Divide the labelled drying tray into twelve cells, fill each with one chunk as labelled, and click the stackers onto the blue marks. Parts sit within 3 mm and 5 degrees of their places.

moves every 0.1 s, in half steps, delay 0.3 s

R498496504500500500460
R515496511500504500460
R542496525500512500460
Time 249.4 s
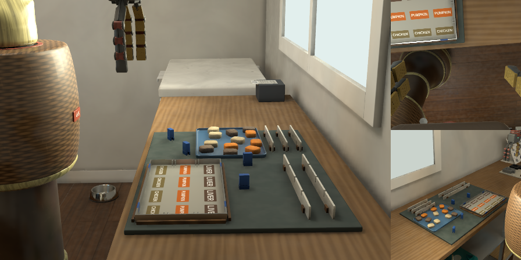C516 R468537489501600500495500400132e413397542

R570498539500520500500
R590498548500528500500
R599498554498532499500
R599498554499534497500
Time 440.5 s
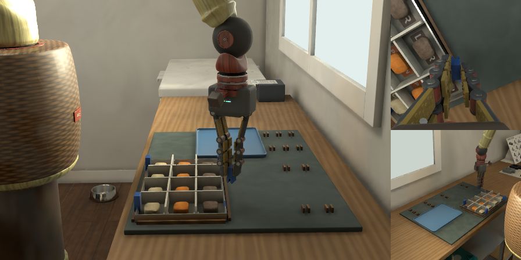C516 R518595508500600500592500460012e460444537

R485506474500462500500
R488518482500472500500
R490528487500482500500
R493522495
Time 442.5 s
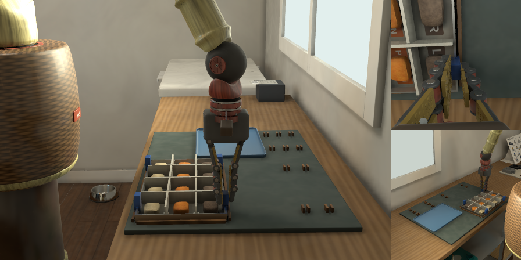C516 R515606499500600499600500500012e461454530

R497492503
R497486503
R498484504
R497482503
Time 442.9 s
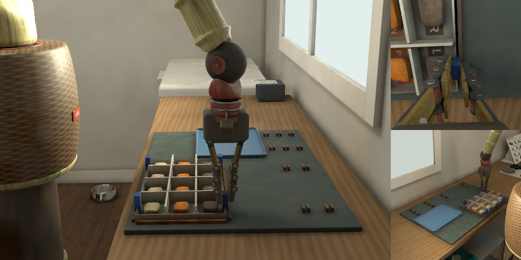C516 R515606499500600499600500500012e461454530

hold
hold
hold
hold
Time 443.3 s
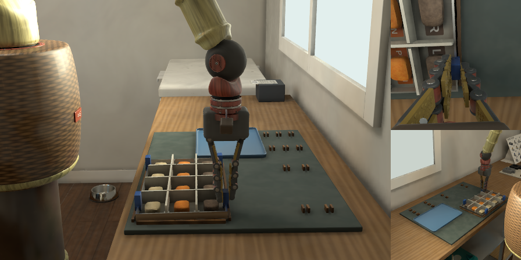C516 R515605499500600499600500500012e460452531

hold
R498500504
R499504502502500501514
hold
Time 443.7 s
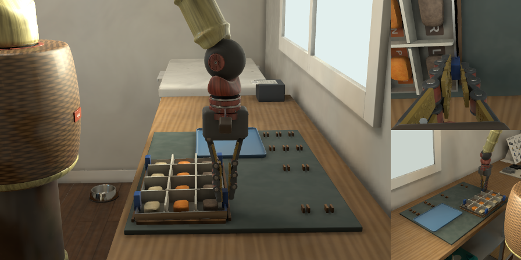C516 R515605499500600499600500500012e460452531

R497498503
hold
hold
hold
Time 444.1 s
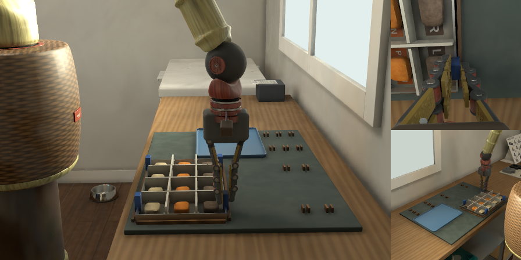C516 R515606499500600500600500500012e461453530

hold
hold
R497492501
R497472501
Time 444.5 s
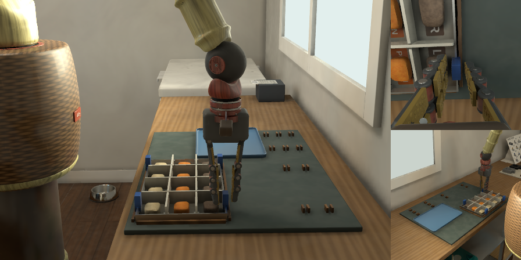C516 R515606500500600500600500500026e461453530

R497448501498500499534
R499422502
R498408504
R499402502
R497406501
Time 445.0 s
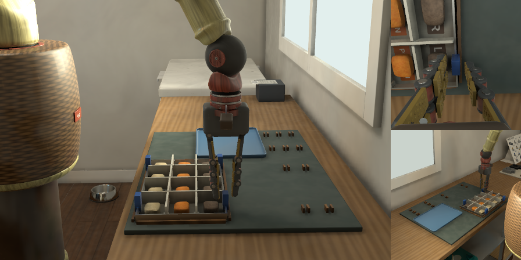C516 R515601499500600500600500500026e459449531

R500422500
R500442500
R499468502
hold
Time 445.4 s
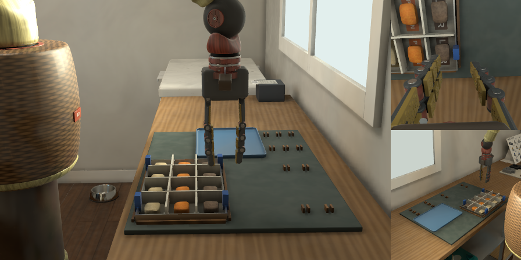C516 R515582500501600499600499500048e453435534

hold
hold
hold
hold
